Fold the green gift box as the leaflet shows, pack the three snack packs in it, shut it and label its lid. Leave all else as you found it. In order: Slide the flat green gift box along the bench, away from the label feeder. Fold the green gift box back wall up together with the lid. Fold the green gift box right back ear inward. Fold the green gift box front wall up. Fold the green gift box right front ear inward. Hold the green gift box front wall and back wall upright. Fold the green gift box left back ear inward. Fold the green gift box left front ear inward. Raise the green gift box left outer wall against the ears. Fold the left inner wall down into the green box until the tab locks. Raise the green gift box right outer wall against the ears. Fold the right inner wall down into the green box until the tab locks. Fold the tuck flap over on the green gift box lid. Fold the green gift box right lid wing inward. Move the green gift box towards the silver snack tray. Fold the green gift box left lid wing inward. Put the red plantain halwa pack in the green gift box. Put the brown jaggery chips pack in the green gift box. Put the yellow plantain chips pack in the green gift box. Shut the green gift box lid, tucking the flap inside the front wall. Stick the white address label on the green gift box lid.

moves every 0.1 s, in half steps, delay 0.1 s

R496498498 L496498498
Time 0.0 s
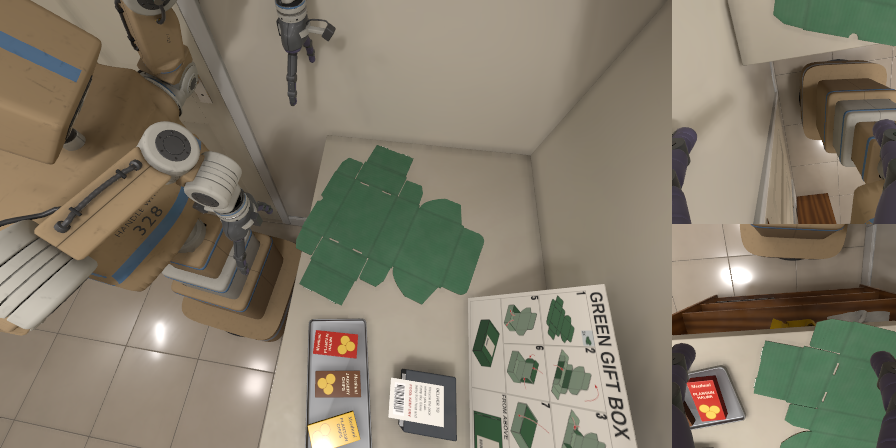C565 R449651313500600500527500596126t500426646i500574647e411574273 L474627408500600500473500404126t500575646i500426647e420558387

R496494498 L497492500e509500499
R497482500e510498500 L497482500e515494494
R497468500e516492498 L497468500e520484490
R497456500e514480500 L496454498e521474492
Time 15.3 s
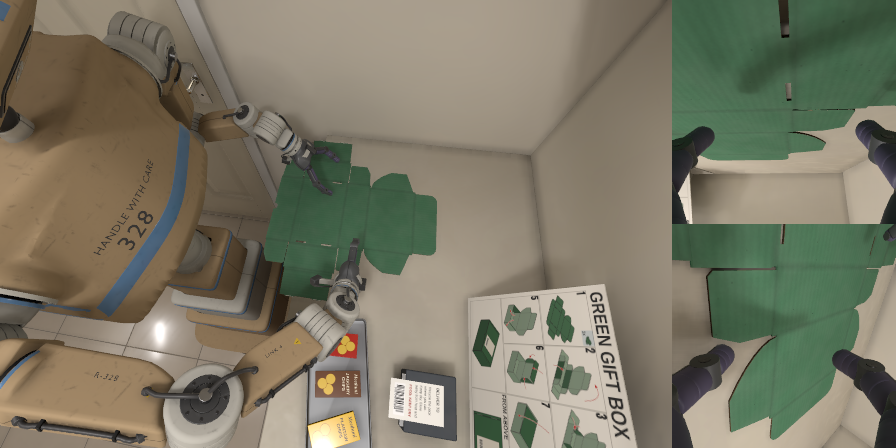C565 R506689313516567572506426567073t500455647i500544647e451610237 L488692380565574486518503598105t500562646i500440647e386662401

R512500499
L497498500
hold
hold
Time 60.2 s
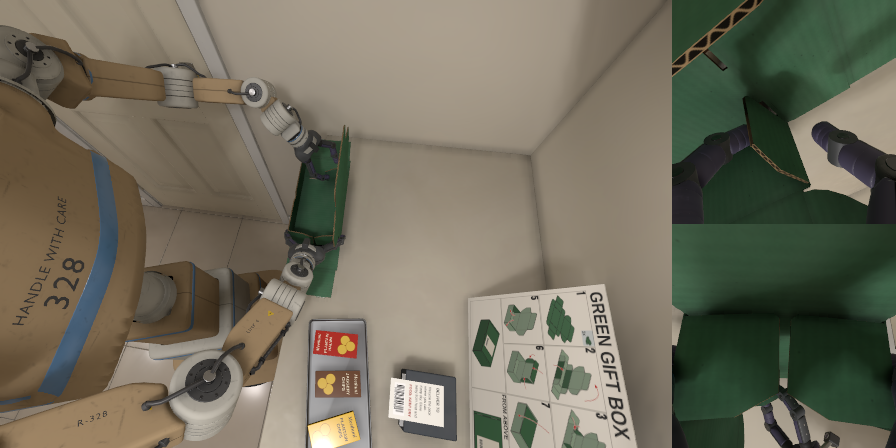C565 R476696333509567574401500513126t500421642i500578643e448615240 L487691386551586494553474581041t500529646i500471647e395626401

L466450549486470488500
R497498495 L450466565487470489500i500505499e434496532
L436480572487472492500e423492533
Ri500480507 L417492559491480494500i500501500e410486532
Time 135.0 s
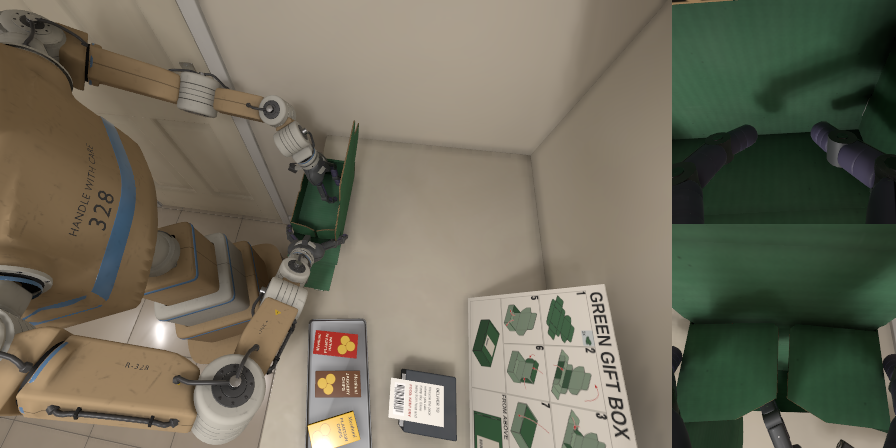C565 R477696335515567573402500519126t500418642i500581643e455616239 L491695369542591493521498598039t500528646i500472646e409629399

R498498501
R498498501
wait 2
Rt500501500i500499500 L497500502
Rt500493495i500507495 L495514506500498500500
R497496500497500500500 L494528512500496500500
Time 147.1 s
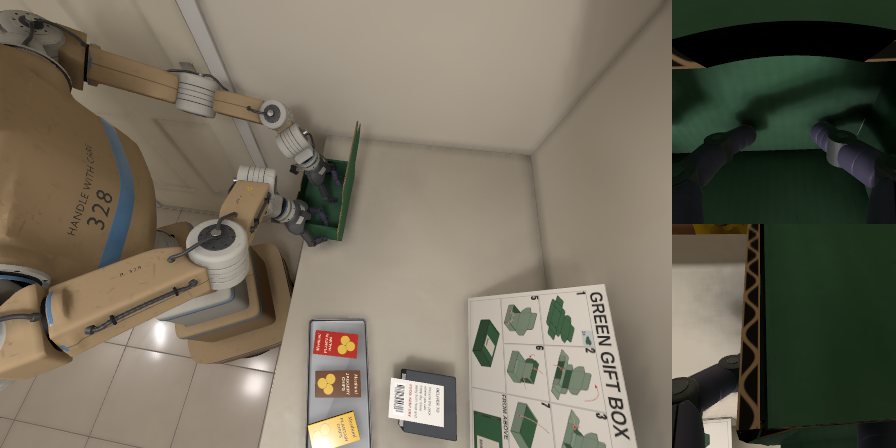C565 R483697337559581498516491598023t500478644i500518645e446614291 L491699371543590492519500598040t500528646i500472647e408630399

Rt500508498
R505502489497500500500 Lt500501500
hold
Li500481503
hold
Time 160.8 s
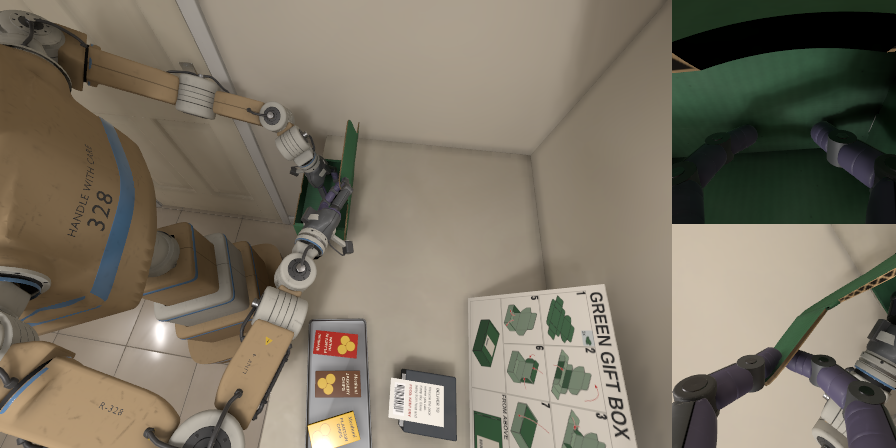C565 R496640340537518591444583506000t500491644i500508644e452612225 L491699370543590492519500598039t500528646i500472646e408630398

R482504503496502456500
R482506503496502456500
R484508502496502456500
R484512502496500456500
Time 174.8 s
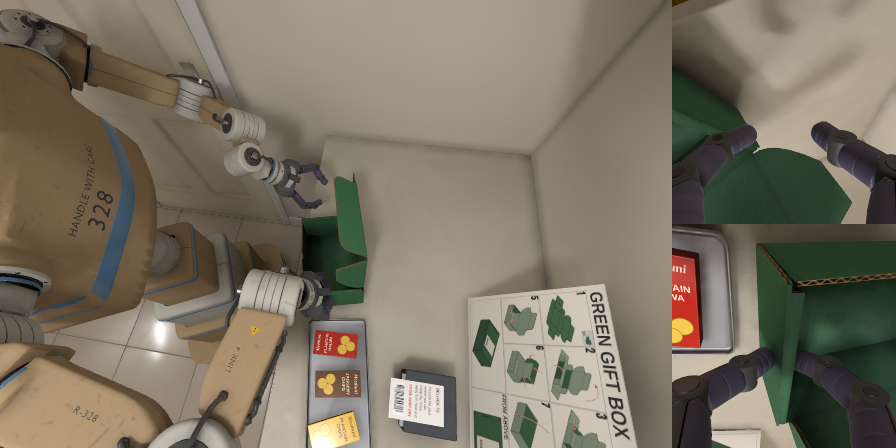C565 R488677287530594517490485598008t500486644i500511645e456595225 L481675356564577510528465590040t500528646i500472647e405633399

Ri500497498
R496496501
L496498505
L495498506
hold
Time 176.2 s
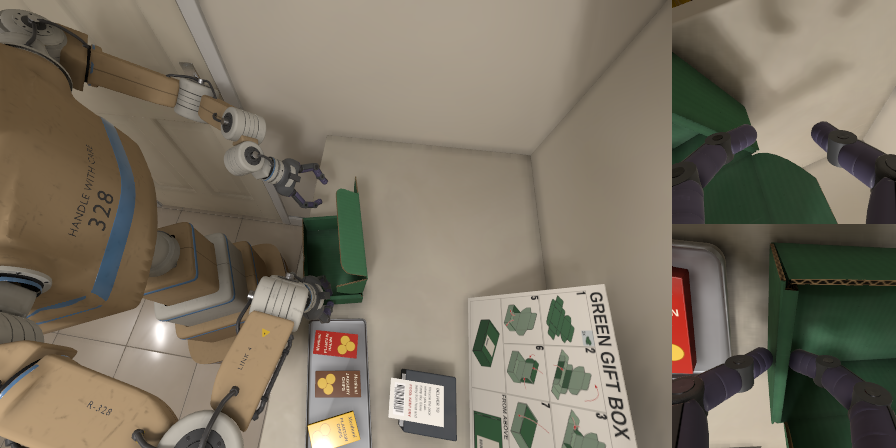C565 R487687287529594517490485598016t500481644i500513644e456600226 L481675357563577510528466590040t500528646i500472647e405634399

Rt500496502
R497486500t500500501i500505501
R497450502e506470501
R497426502e507454500
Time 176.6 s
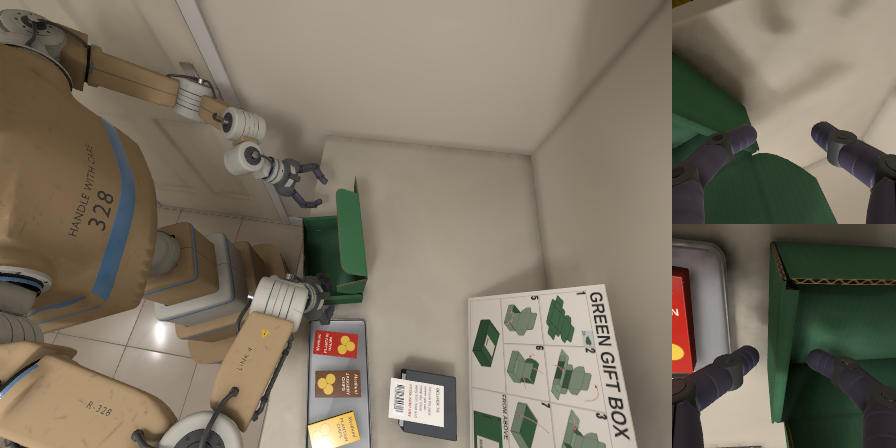C565 R487685287529594517490485598035t500474646i500525646e455601226 L481675357563577510528466590040t500528646i500472647e405634399

R496446501
hold
R498496501
hold
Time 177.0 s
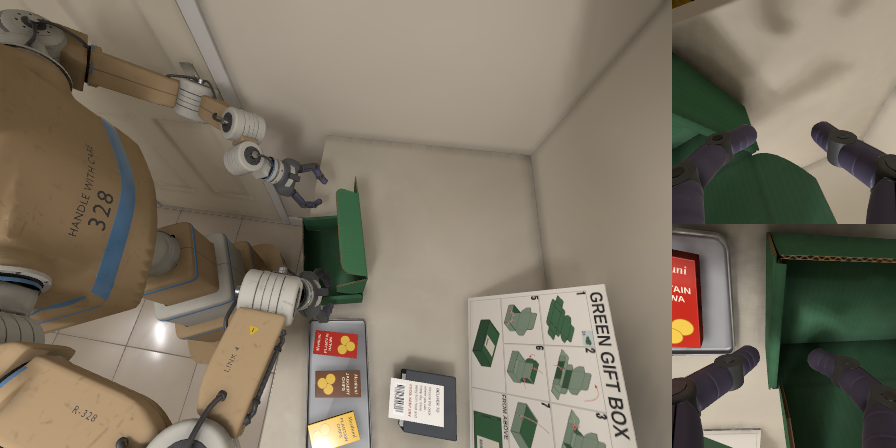C565 R487677287530594517490485598035t500474646i500526646e456594225 L481675357563577510528466590040t500528646i500472647e405634399

hold
Le518476504
Le535454507
Le540440508
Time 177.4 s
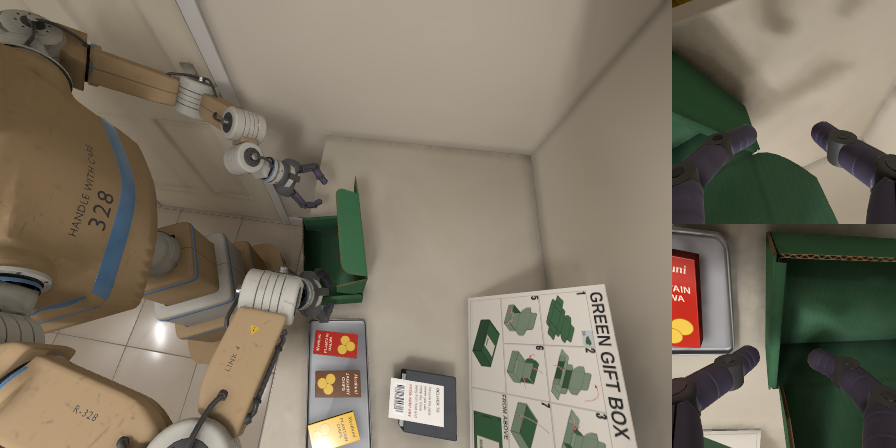C565 R487677287530594517490485598035t500474646i500526646e456594225 L481675356564576510528465590040t500528646i500472647e406632399

L497496502500500500500e539436507
L496496501e537432503
Le533430498
Le531426495
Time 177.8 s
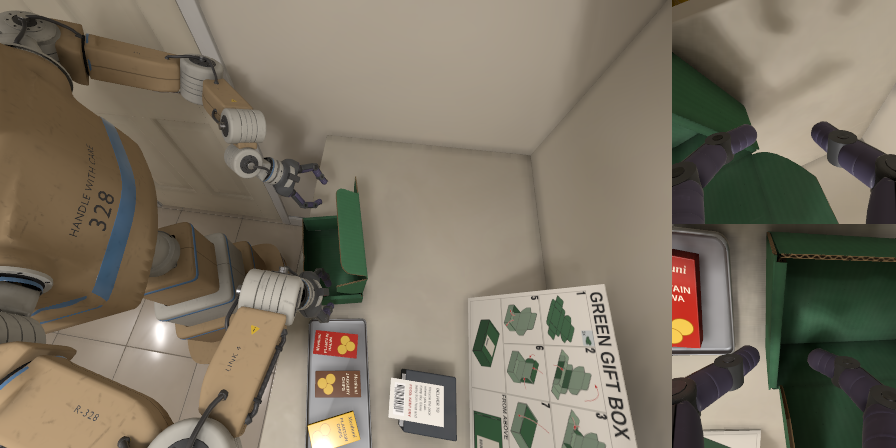C565 R487677287530594517490485598035t500474646i500526646e456594225 L481675357564576510527465590040t500528646i500472647e414620401

Le527426490
Le524424483
Le517440483
L497496502
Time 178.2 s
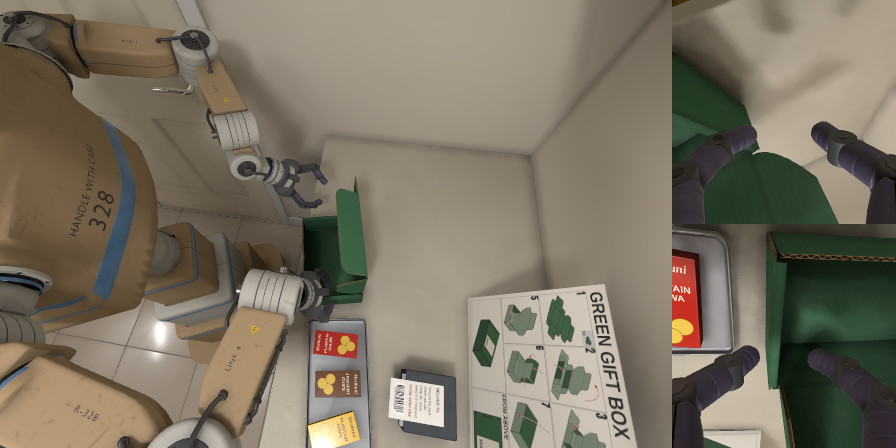C565 R487677287530594517490485598035t500474646i500526646e456594225 L481675357564576510527465590040t500528646i500472647e420605399

hold
L497498502
hold
hold
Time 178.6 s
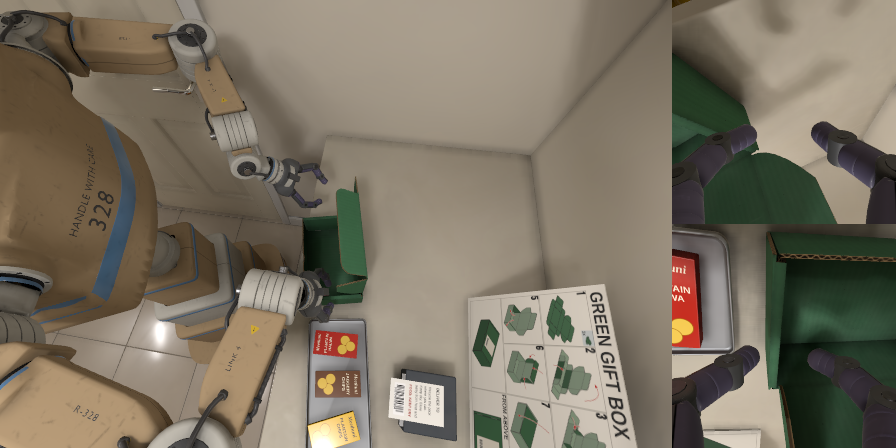C565 R487677287530594517490485598035t500474646i500526646e456594225 L481675357564576510527465590040t500528646i500472647e421601398

R495498503 L495496503 B500499500
R491498509 L490496507 B502497500
R486496512 L486496512 B503494500
R486496518 L484498516 B504491500
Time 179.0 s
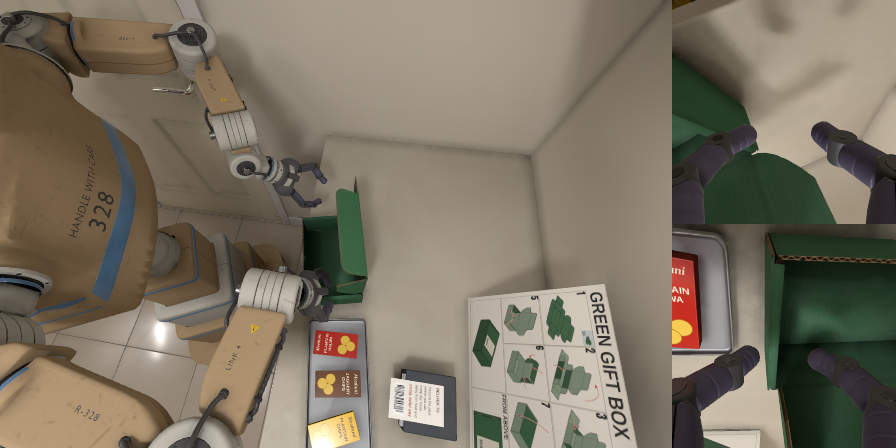C565 R487677287530594517490485598035t500474646i500526646e457594225 L481675357564576510527465590040t500528646i500472647e421601399

R482498520 L482498520 B505488500
R479498522 L479498522 B506487499
R479496522 L479498522 B505487499
R479496525 L479496525 B505487500
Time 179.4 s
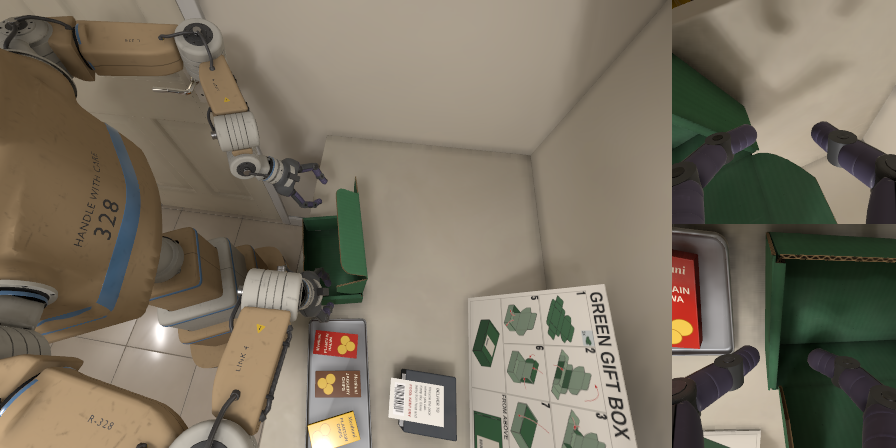C565 R487677287530594517490485598035t500474646i500526646e461595225 L481675357564576510528465590040t500528646i500472647e423601399

R477496523 L479496525 B506487500
R482498520 L481498518 B505489500
R487496516 L484498516e496494512 B504491500
R488496511 L486496512 B503494500
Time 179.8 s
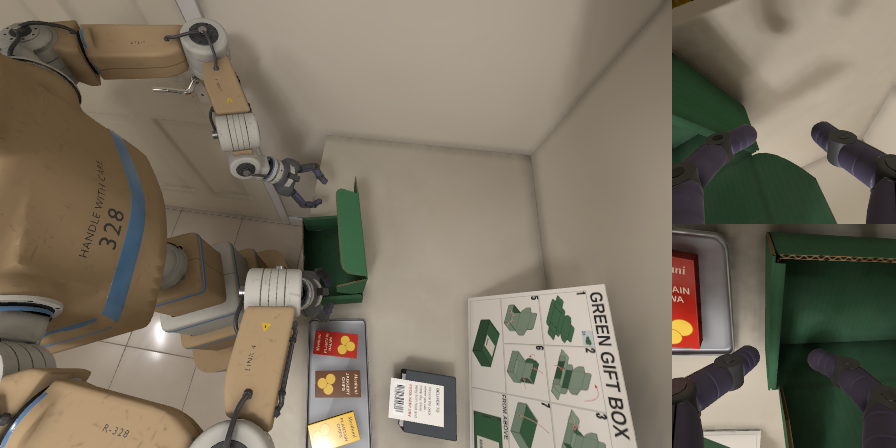C565 R487677287530594517490485598035t500474646i500526646e466595225 L481675357564576510527465590040t500528646i500472647e426601400

R490496507 L491496509 B502496499
hold
R497496502
hold
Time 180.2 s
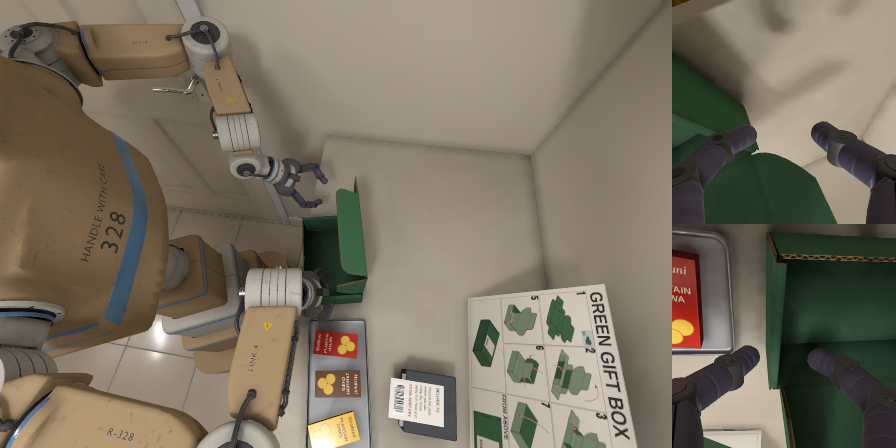C565 R487677287530594517490485598035t500474646i500526646e468595224 L481675357564576510528465590040t500528646i500472647e427600399

hold
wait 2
Re501502502 L496494501e501502502
R496494501e501506502 Le501506502
Re503510500 Le503510500
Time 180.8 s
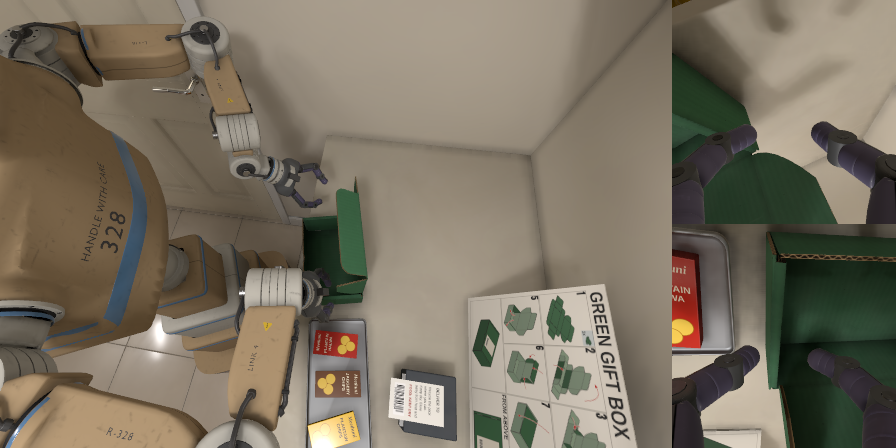C565 R487677287530594517490485598035t500474646i500526646e468595224 L481675357564576510528465590040t500528646i500472647e427601399

Re503512500 L498496501e504512499
R498496501e504514502 Le504514499
Re502514503 Le504514499
Re501514502 Le504514499
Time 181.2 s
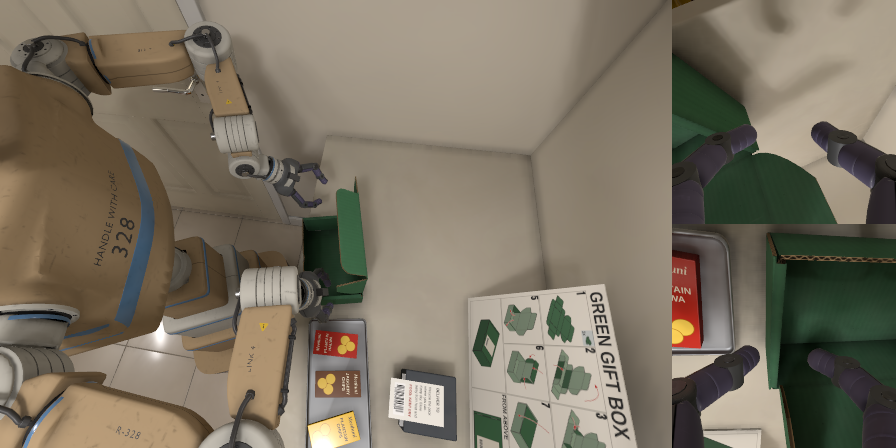C565 R487677287530594517490485598035t500474646i500526646e468598224 L481675357564576510528465590040t500528646i500472647e428603399

Re501514502 Le503514500
R497498502e501514502 Le503514500
R497498502e501512502 L498498501e502510499
Re501512502 Le502508499
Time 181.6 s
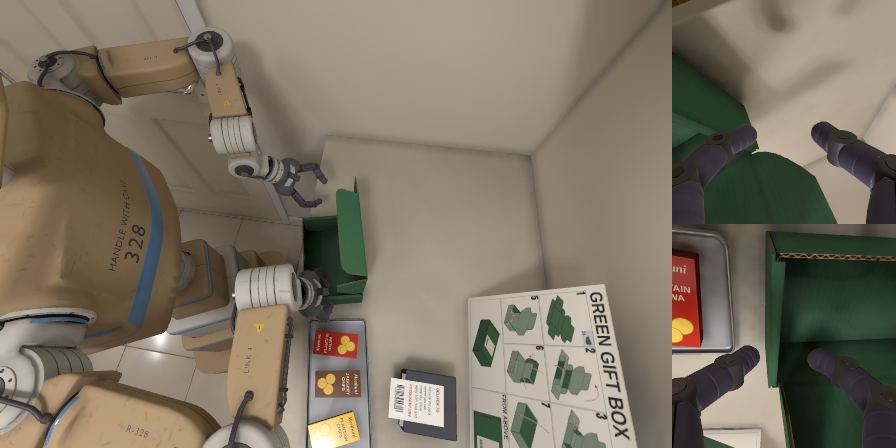C565 R487676287530594517490485598035t500474646i500526646e468601224 L481674357564576510528465590040t500528646i500472647e429606399

R498498501
L496498501
hold
R496498501
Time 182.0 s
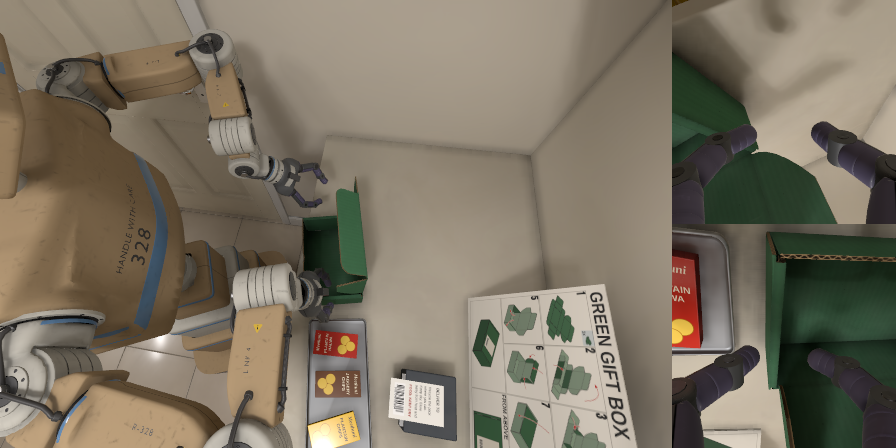C565 R487677287530594517490485598035t500474646i500526646e468602224 L481674357564576510528465590040t500528646i500472647e429606399

hold
hold
R495492511503498498500t500503499i500497499
R494488519505498497500t500510497i500486496e501490509
R495488523507498495500t500504500i500496500e501486509
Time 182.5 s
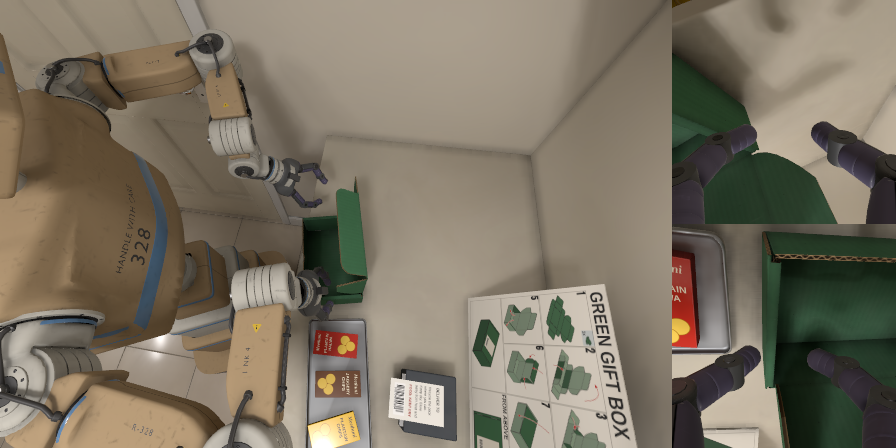C565 R487677288530594518490484598034t500474646i500525646e468602224 L481675357564576510528465590040t500528646i500472647e429606399

R495488523505496494500t500502500i500497500e501488509
R495490523505496494500t500512497i500484495e501490509
R495492523507496495500t500503501i500498501e501492509 L498496501501502502500
R495496531508496497500t500501502i500501503e502490513 L500492503504512509500e494474509
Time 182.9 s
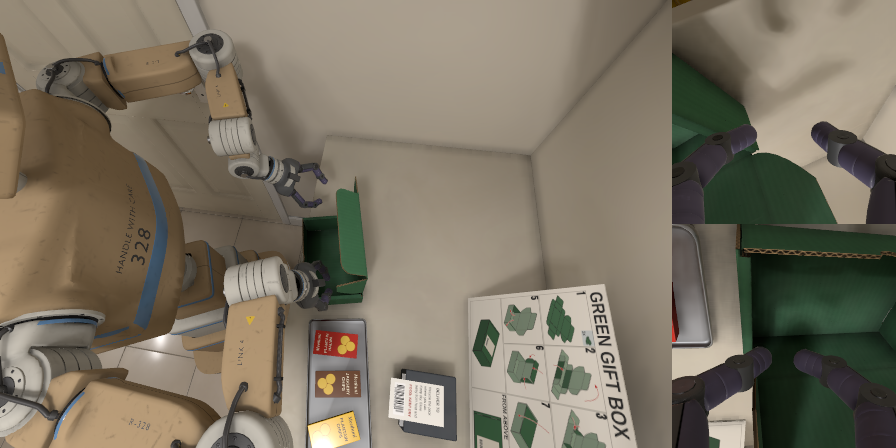C565 R487675293533591523487480597008t500486644i500511643e469599226 L481675357564576510528465590040t500528646i500472647e429607399

R498500538508496497500t500503500i500496500e504498519 L503486505509522516500e495450513
R507516559510496497500t500499500i500502501e508520529 L509484506511528522500e493444510
R517538572514494500500e509544533 L516484506512530523500e494444502
R521566557514494500500t500497501 L523488505511530522500e499464491
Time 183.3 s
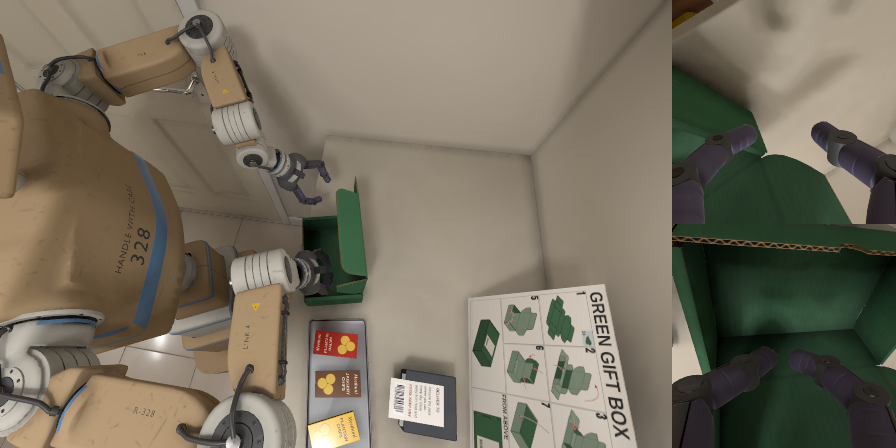C565 R488677303534589530483474595010t500486645i500512645e470599231 L483673358555583506546464581040t500528646i500472647e428598400

R520584532513496501500 L530490504511530522500
R513580511 L533492501512530523500
R503570500504498499500 L543494501512528521500
R499552498 L566496500506518513500
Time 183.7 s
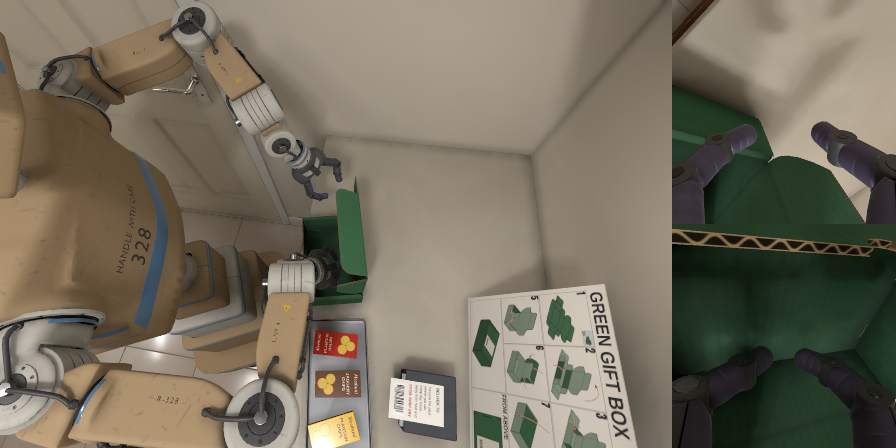C565 R492694310532587537481468593015t500484646i500515646e470612233 L490672358541591503568468566040t500528646i500472647e428592397

R499536498 L582500501503508505500
R497520500 L560498501
Rt500496502
Rt500492504
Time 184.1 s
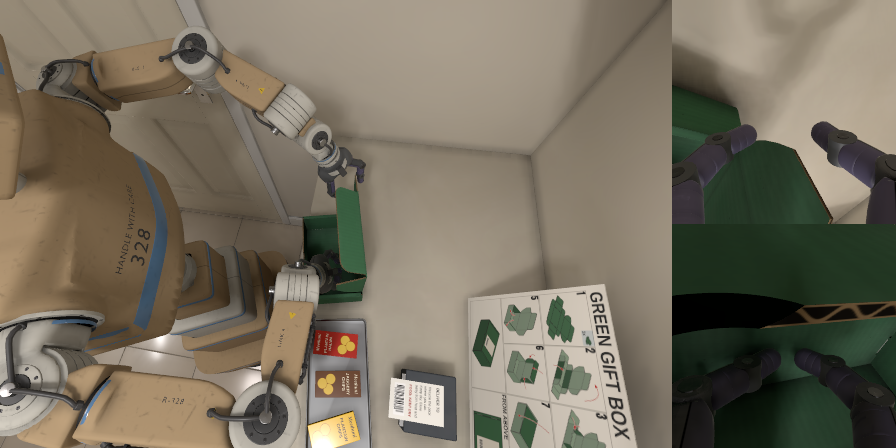C565 R492699310533586538481467592008t500490643i500515646e469618232 L503672358537593503573469561040t500528646i500472647e431594382

Rt500490505
Rt500488505
Rt500487505
R496508498t500486506 L497498500
Rt500484506 L497500500
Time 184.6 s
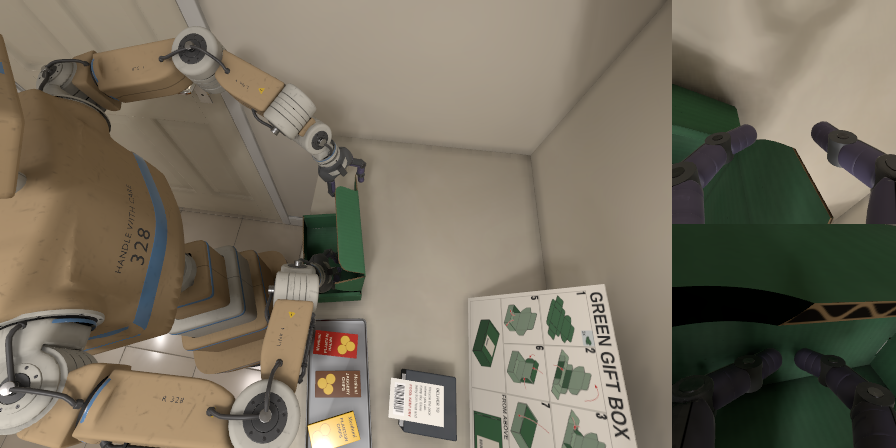C565 R492699310533586538480467592008t500490643i500515646e469618232 L503672358537593503573469561040t500528646i500472647e431595382

Rt500483506
Rt500482506
Rt500481506
Rt500480506
Rt500479506 L495494486499500498500
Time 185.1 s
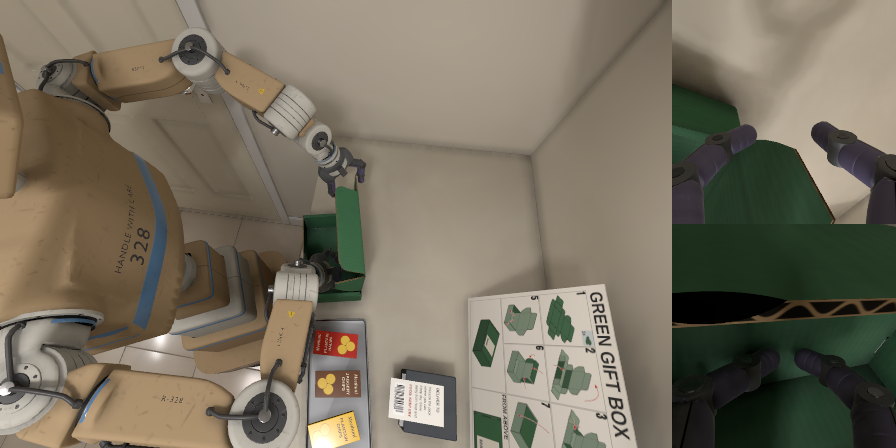C565 R492699311533586539480466592010t500489644i500515646e469618232 L503672358538593503573469561040t500528646i500472647e431595382

Rt500478506 L492490464496498498500
Rt500477506 L480492455495490496500
Rt500477506 L464494467490480493500
Rt500476506 L456496480485474489500
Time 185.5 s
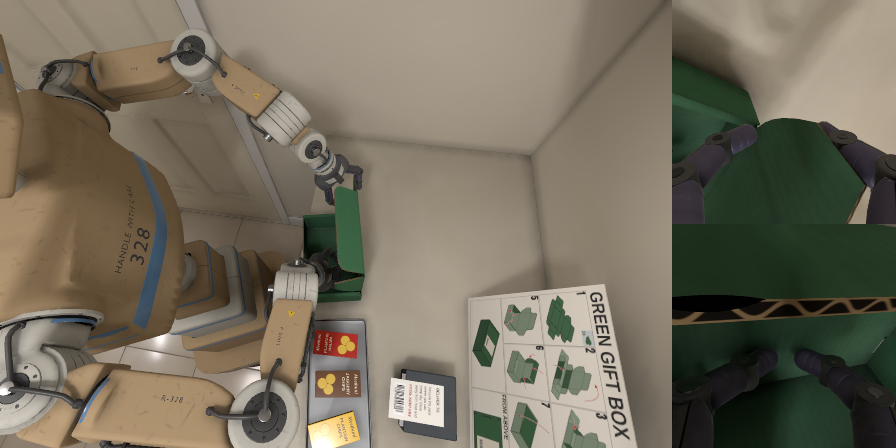C565 R492699311533586539480466592011t500487644i500515646e469618232 L500671351539592502569469565040t500529646i500472647e431594380

L462496485482470488500
Rt500476506 L470496482482470488500
Rt500476506 L473494475479472488500t500498500
L474494470477474489500
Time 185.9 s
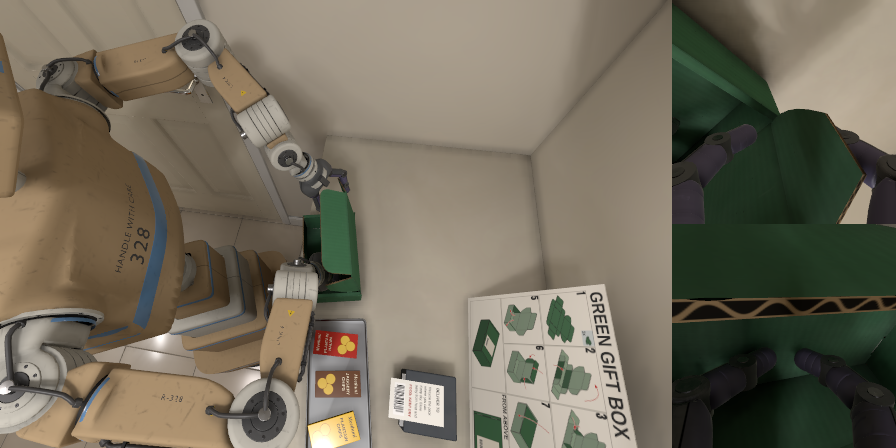C565 R492698311533586539480466592012t500486644i500515646e469618232 L494671348548588500550473582042t500530646i500472647e431596389

L478494469476474490500
L483492466476474490500t500496500e497512507
Rt500476506 L488492462473476490500t500495500e503508500
L494492457471478491500t500494499e503516500
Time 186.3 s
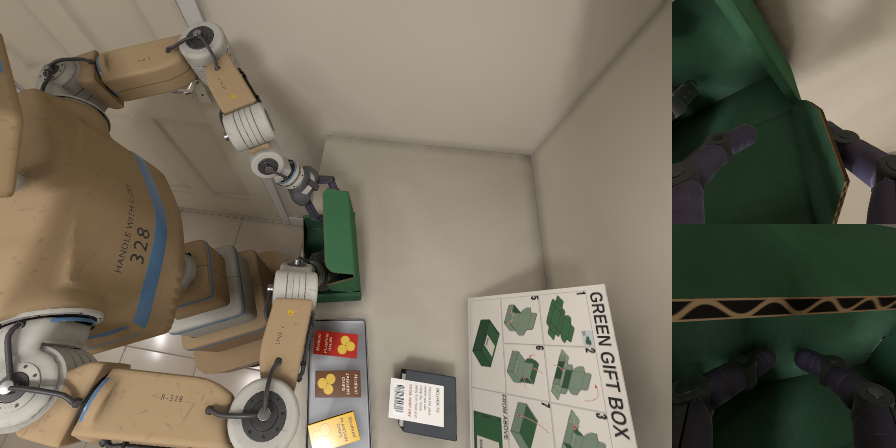C565 R492698311533586539480466592013t500486645i500515646e469618232 L490670341555583494532486594042t500531647i500472647e430599392

L500492456471480491500e503518498
L510492449475482493500e503518480
L523496442482488496500t500495499
L531498446
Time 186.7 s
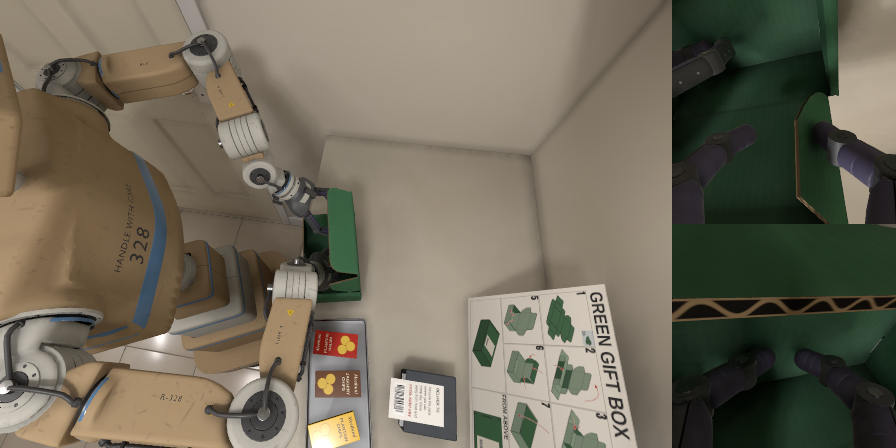C565 R492698311533586539480466592013t500486645i500515646e469618232 L491668331561578487518503598040t500529646i500472647e431602390

L536498457t500496499
L539498472499500498500
L540498484t500498499
L530498491
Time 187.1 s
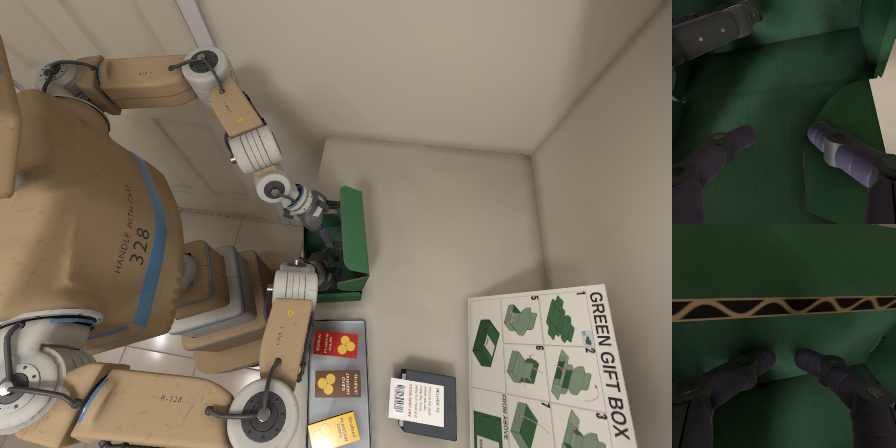C565 R492698311533586539480466592013t500486645i500515646e469618232 L499669323561578486516505599037t500526646i500472647e432603381

Rt500477505 L514496495t500500499
L487498506t500501500
L452496522t500502501
R495490496494502502500 L434496542
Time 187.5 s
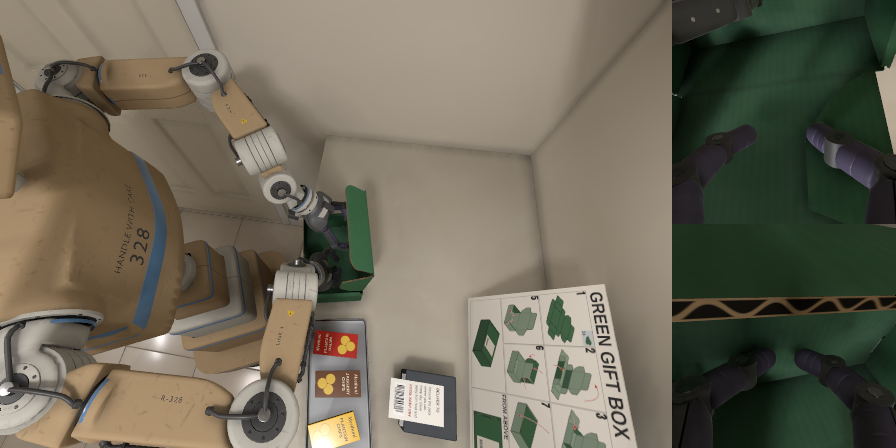C565 R492698311533586539480466592013t500486645i500515646e469618232 L500669324562577486516505599037t500525645i500472647e432604379

R491446504488506501500e509456537 L437498557t500502501
R490424510487508499500t500480503i500503500e510436549 L451498562t500502500
R490432507489508498500t500505498e506446543 L458496565t500501500
R489452498489506498500t500513497i500505500 L464496563505508504500t500503500i500498500
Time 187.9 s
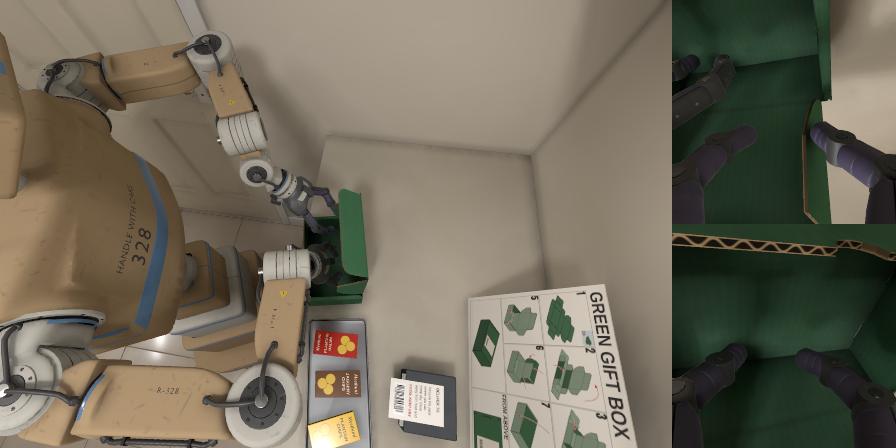C565 R491688312534588532484472595037t500463650i500517646e471610238 L489668335562577485517505598040t500528646i500472647e430604394

R488466494490504500500t500513497 L472498554513520511500t500502500
R487470492490504500500t500504498i500505500 L479500549518530514500t500504500i500496500e484480543
R487474489490504500500 L481502546518532514500e486476535
R487476489490504500500t500497499i500506500e498468518 L483502539518532514500t500504500i500496500e487486524
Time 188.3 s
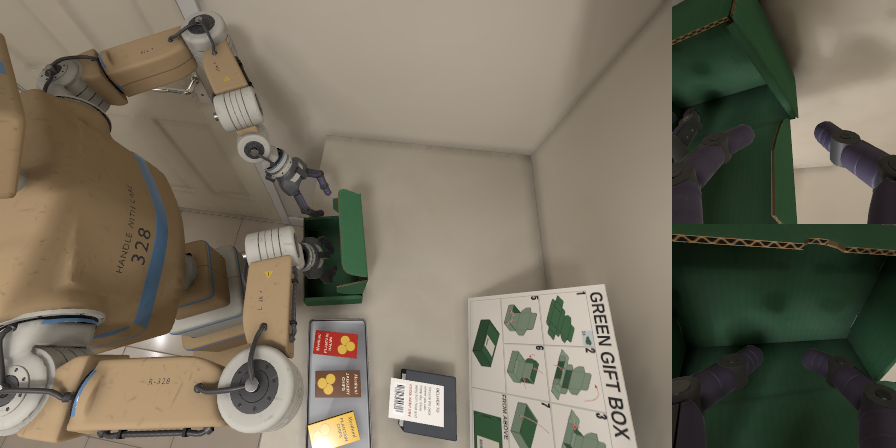C565 R489682310536590524487479597029t500476646i500522646e471603243 L483669346554583484532498595046t500532646i500469647e426601405

R488478486492504499500t500497500i500504500e497464517 L486504535518532514500e494488512
R487480485492502499500t500495500i500506500e496466515 L489504525516532513500t500504500i500496500
R486484483491502501500i500504500e496474515 L493504515515534511500
R485488479491504501500t500495500i500505500e495472513 L497502507509536509500t500504500i500496500
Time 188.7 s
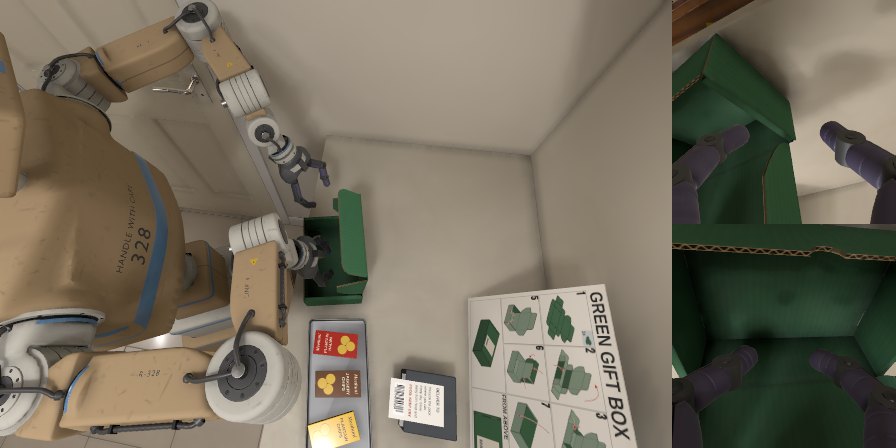C565 R487678308537591519489484598038t500472646i500527646e470596246 L481670353543589483551492586052t500535646i500466647e424598410

R483492476490504500500e494468512 L501504504501536504500
R478492469490504500500t500495500i500505500e491462511 L501504504495538503500t500503500i500496500
R477492467490504500500i500504500e491464509 L501504502494538502500
R479492463490504500500t500495500i500506500e490464507 L503504500493538500500t500504500i500496500
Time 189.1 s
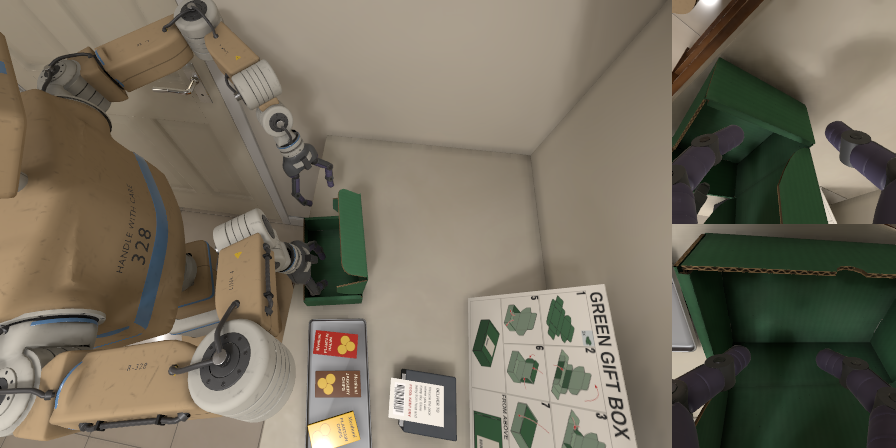C565 R483676301537592511492492599050t500466646i500533646e469589248 L481671354532591473575493566061t500539646i500462647e423598412

R481494460490504500500e491468504 L506506501493540500500t500503500
R485496454490504500500t500495500i500506500e494474492 L508506501494540502500t500504500i500496500
R490496448491504501500i500504500e498486477 L510506500494538502500
R497498431495502503500t500496500i500505500e499494447 L513506498493538500500t500504500i500496500
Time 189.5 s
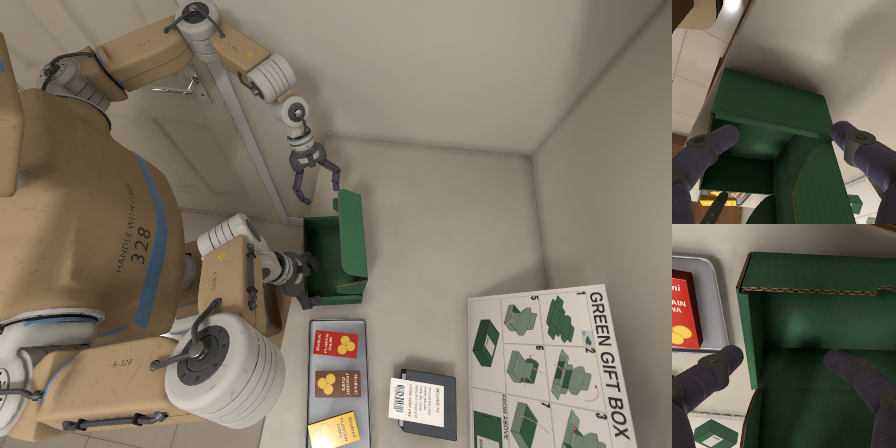C565 R480676294538593504494498600059t500462646i500538647e467582249 L482673354523590462589497545068t500543646i500458647e423599412

R505498408496500505500t500497500i500503500 L514506500493538500500
R504498416499500506500 L516506498494538502500t500503500i500496500
R500498456 L519506499494538502500t500502500
L516502498494530499500
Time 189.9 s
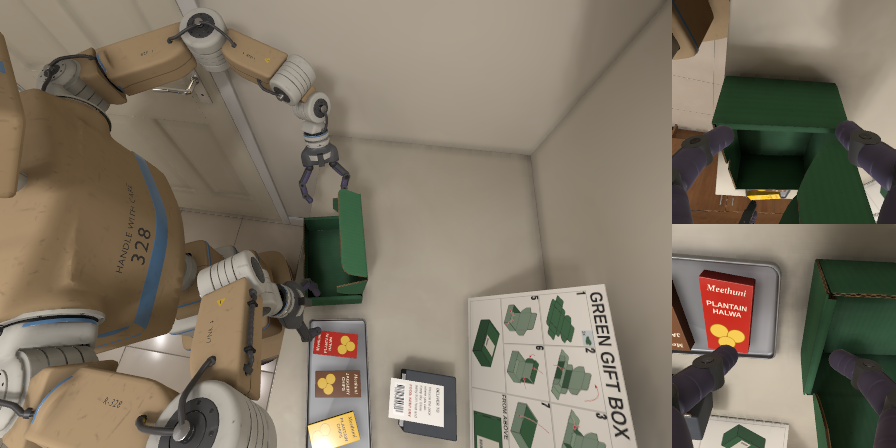C565 R481676276534594502495499600068t500457646i500542647e466581233 L486675353507587452599500515076t500547646i500454647e427599404

L507500503
L498498504
R497496502 L494498502500500500500
hold
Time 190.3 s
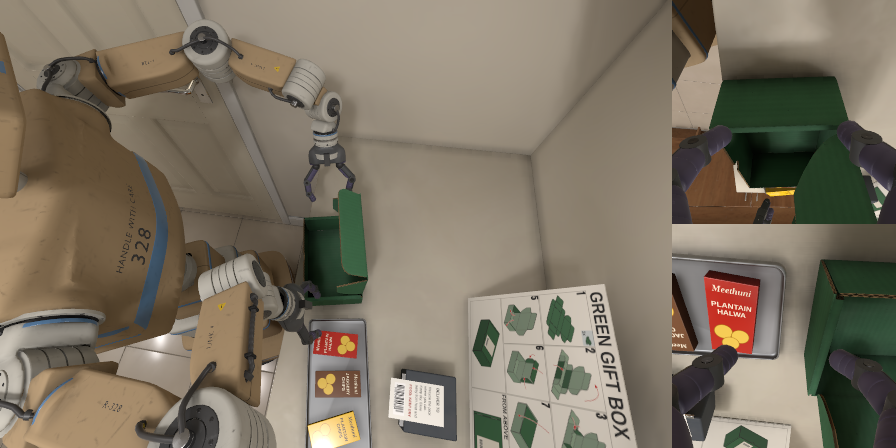C565 R481676276534594502495500600068t500457646i500542646e466581231 L488675353503586450600500505078t500548646i500453647e429600396

hold
hold
hold
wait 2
L493496500
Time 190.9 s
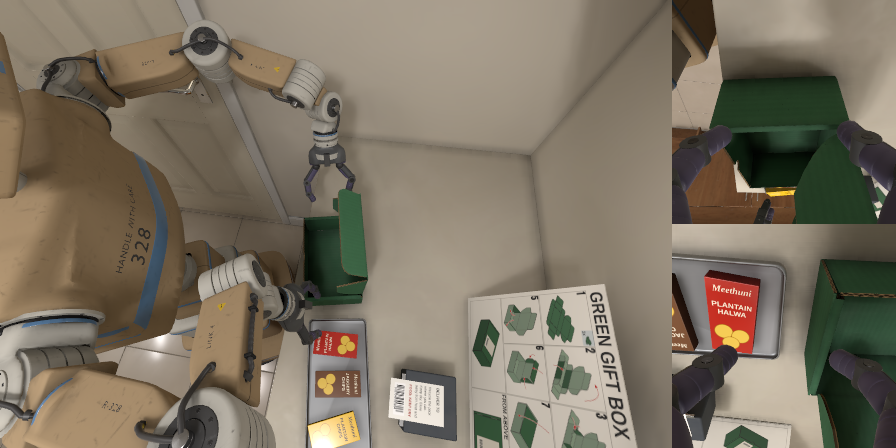C565 R481676276534594502495500600068t500457646i500542646e466581231 L488676353502586450600500505078t500548646i500453647e430600396

hold
L494498502
hold
Lt500501500
Lt500509500i500491500
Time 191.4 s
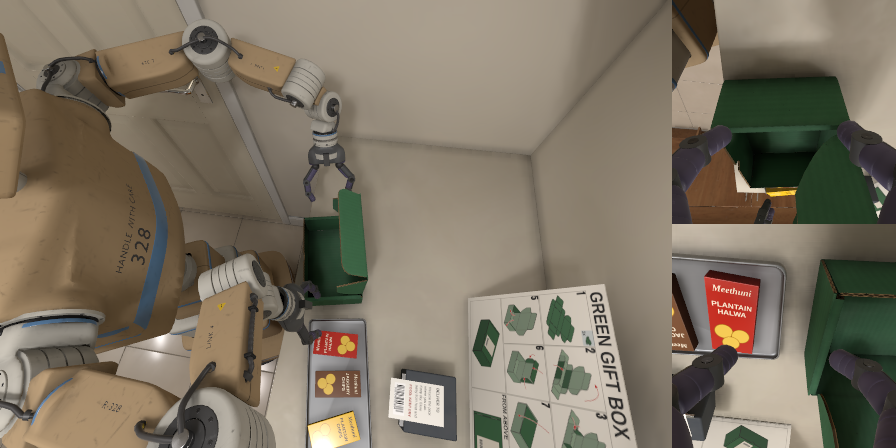C565 R481676276534594502495500600068t500457646i500542646e466581231 L488676353503586450600500505078t500548646i500453647e429600396

Lt500528497i500473497
Lt500540489i500456488
Lt500539483i500456482
Lt500525485i500471484
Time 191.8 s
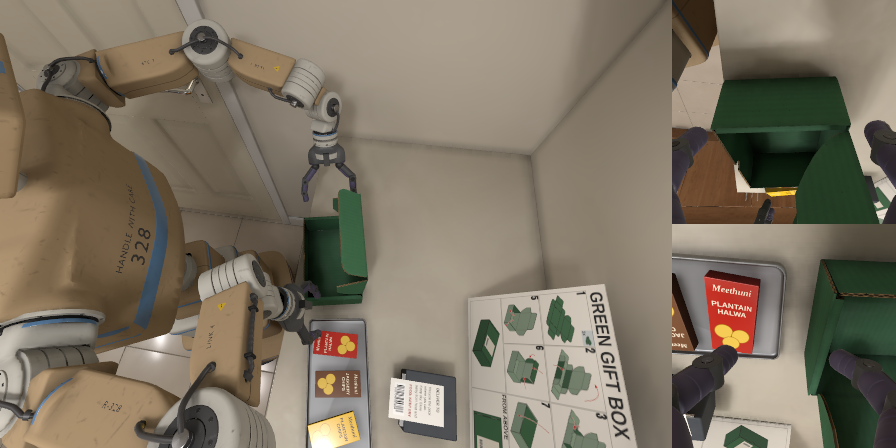C565 R481676276534594502495500600068t500457646i500542646e466581231 L488676353502586450600500505126t500575643i500426644e429600396

Lt500513491
Lt500506495
Lt500505495
hold
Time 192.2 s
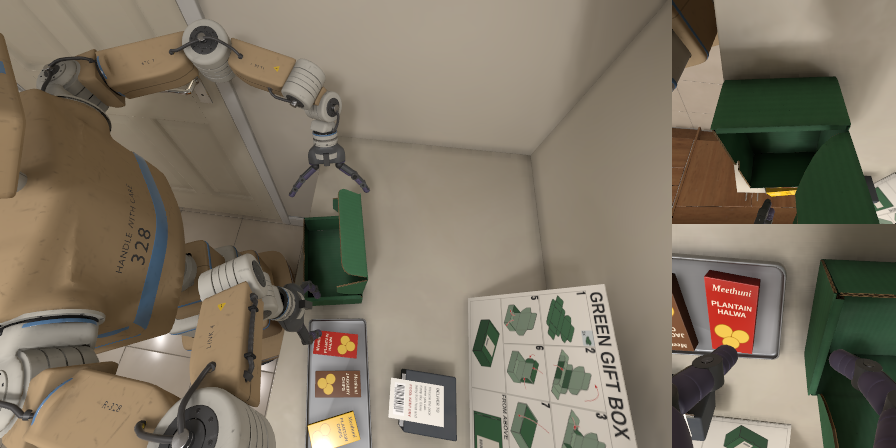C565 R481676276534594502495500600068t500457646i500542646e466581231 L488676353502586450600500505126t500600629i500398629e429600396

R501498494500502503500
R522504465500510510500 Lt500500499
R542516435500518520500
R548542429502522523500
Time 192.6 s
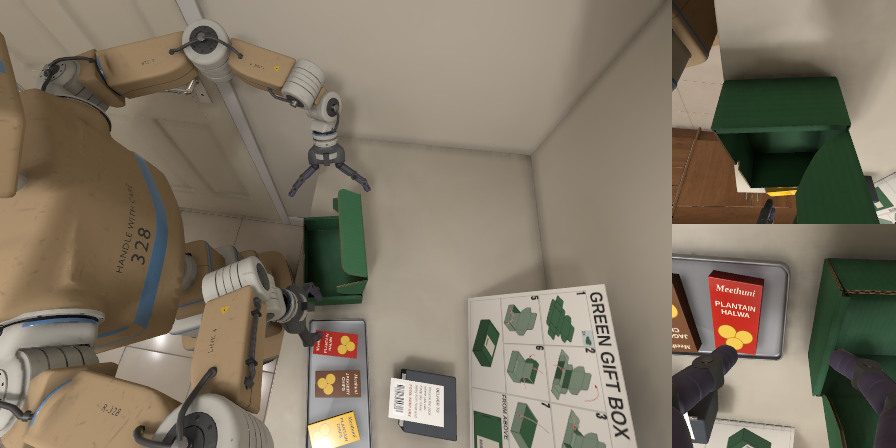C565 R481676275533594501496500600068t500457646i500542646e466582228 L488676353502586450600500505126t500602627i500398629e429600396

R538560446502518520500
R521546471501510512500
R504514492500504503500
hold
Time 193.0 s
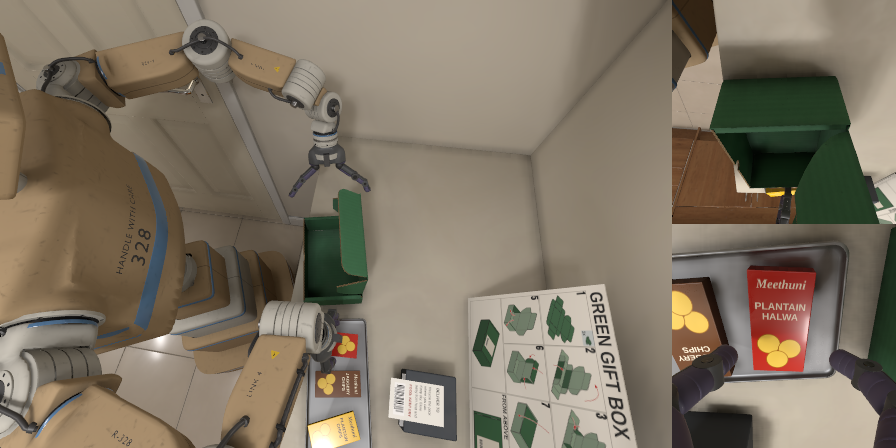C565 R491687261517599499510500599068t500457646i500542646e465591218 L488676353502587450600500505126t500601626i500398629e429600396

hold
R496532501e508514514
R493564500500498500500e512534516
R494558502e511546512
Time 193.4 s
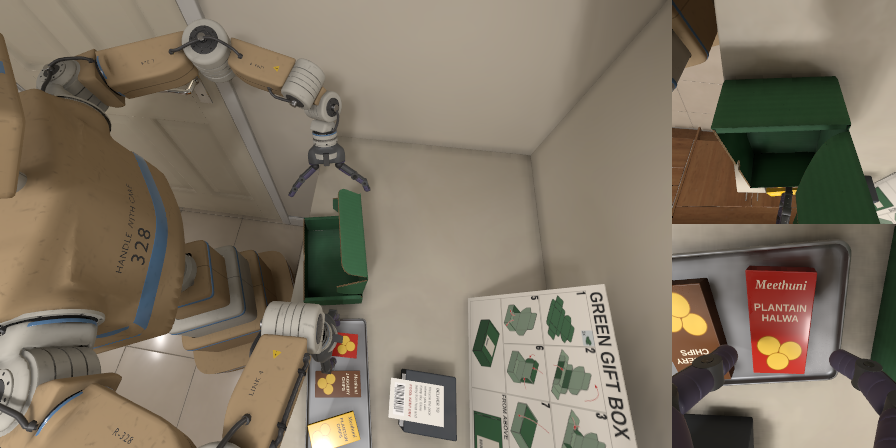C565 R490689261517598498511500599068t500457646i500542646e466592219 L488675353503586450600500505126t500601626i500398629e429600396

R496534501
R496514501
hold
hold
